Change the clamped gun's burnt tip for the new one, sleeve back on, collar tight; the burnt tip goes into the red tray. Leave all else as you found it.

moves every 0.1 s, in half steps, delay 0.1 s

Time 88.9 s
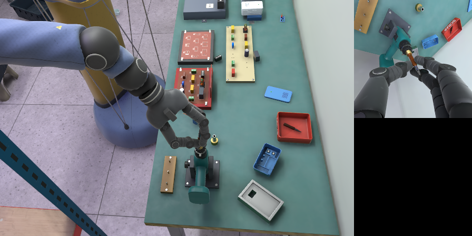C554 R491678363554582480578460548000t500489676i515512678m485503675e338586381

Rt500496500i500503500m500504500
Rt500495500i500504499m500506500
Rt500492501i500506500m500511502
Rt500495501i500504500m500511502
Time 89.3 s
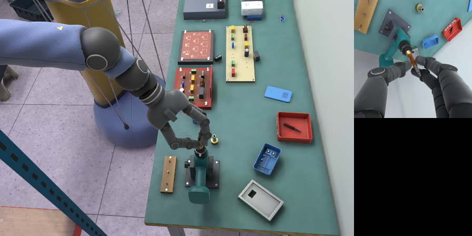C554 R491679363554582480578460548004t500485676i515515678m485507675e338586381

hold
Rm500505501
hold
hold
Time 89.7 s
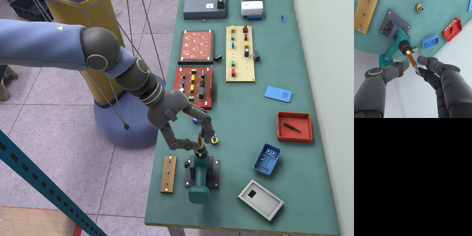C554 R491679363554582480578460548016t500480677i515519678m485518678e338586381

R499494503
hold
R499492503
R499484503
R499472503
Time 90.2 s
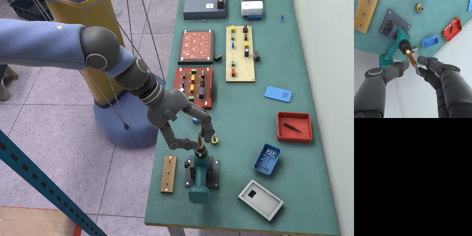C554 R491678363554582480578460548017t500480677i515519678m485518678e338586381

R500462504
R502454508498500501500
R508448523496502502500
R517448545496504505500e529470498
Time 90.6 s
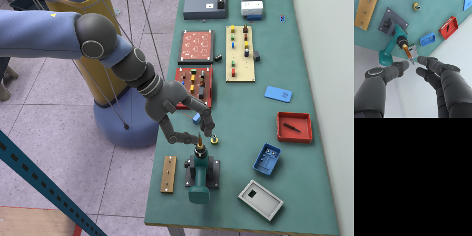C554 R491670363554582479578460548017t500480677i515519678m485518678e337584381

R530466573492508506500
R539488595489510508500
R541510603487512509500e609474496
R537526594487512509500e618478500
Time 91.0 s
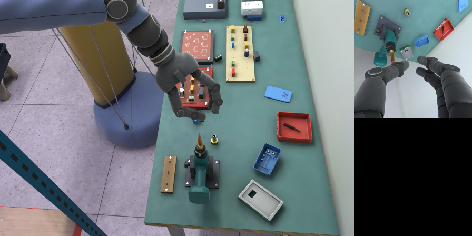C554 R498665379549582471583467545017t500480677i515519678m485518678e349578380

R527554572492506506500e591502501
R516580546497502504500e558530498
R504596520e529548496
R498602508e518552495
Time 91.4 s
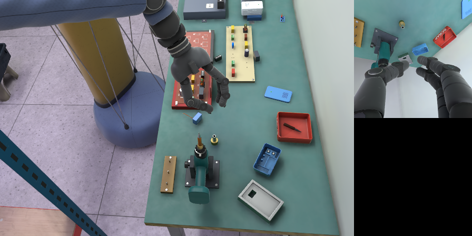C554 R503679392544582465586472543017t500480677i515519678m485519678e369577380

R497602504
R500598504
R497592504e507552496
R497580504e504544500
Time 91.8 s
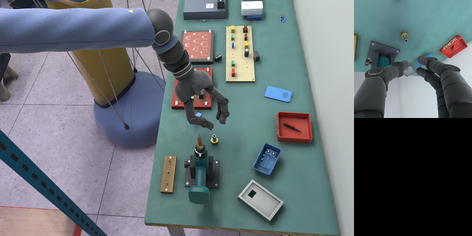C554 R504701392544583465586473543017t500480677i515519678m485518678e373588379

R497556504e502532499
R496536502e498522501
R499514503e496516500
Re496510500
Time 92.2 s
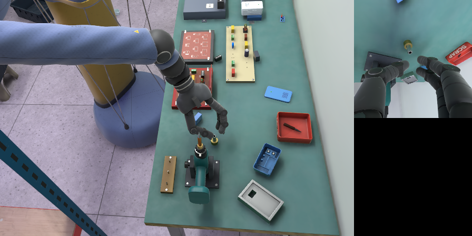C554 R503713392544583465586472543017t500480677i515519678m485518678e375594379

hold
hold
R499510503
R501524502
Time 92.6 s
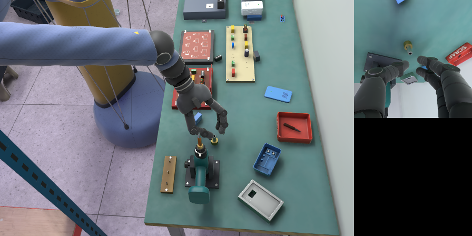C554 R503713392544582465586472543017t500480677i515519678m485518678e375595379

R501530502
R499528503
R499524503
R497518504
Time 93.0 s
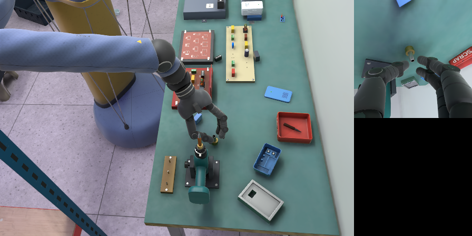C554 R503720392544583465586472543017t500480677i515519678m485518678e376599379

R499508503
R499500503
hold
hold
Rt500504500i500496500m500497500
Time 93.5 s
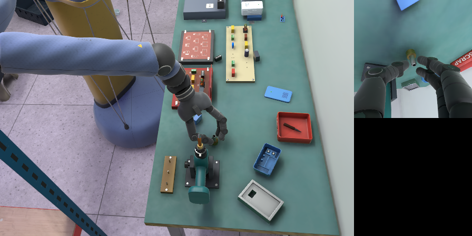C554 R503723392544583465586472543017t500480677i515519678m485518678e376601379

Rt500505500m500496500
Rt500505500i500495500
Rt500505500i500495500m500496500
Rt500505500i500495500m500496500
Rt500500499i500501500m500496501
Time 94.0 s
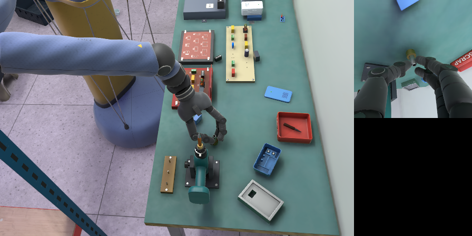C554 R503723392544583465586472543008t500485677i515515678m485515678e376601379

Rt500499499m500496500
Ri500500499m500495500
Rt500503499i500497499m500499499
Rt500507498i500494498m500498498
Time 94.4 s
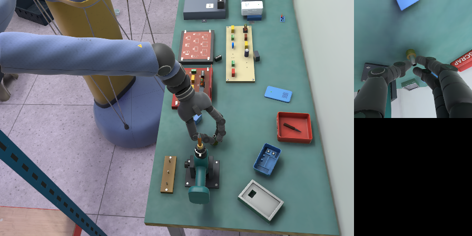C554 R503723392544583465586472543006t500485676i515516678m485510678e376601379

Rt500509497i500492498m500497498
Rt500508497i500492497m500496498
Ri500491497
hold
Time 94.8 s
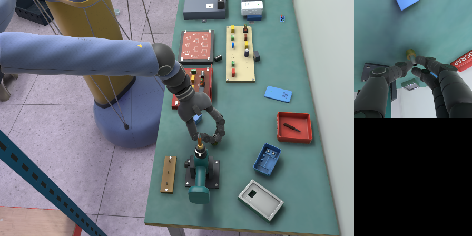C554 R503723392544583465586472543000t500488676i515515678m485507676e376601379

hold
R501486502e501490497
R501474502
R499464503
